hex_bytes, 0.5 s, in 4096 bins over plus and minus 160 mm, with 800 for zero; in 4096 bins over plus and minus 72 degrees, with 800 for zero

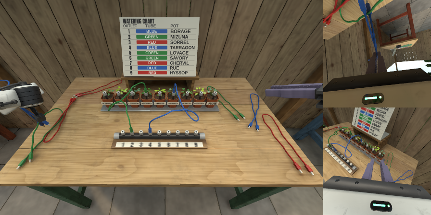R 380 287 363, -45 56 70, 84 0 54, 24. L -618 370 411, -83 40 39, -42 0 -91, 5. Base. Head 0 45. Camera 574, 0 71 70, 100 0 0

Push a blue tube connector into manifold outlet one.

800800800800800800CF16D686750F84A83D817FFE800800800800800
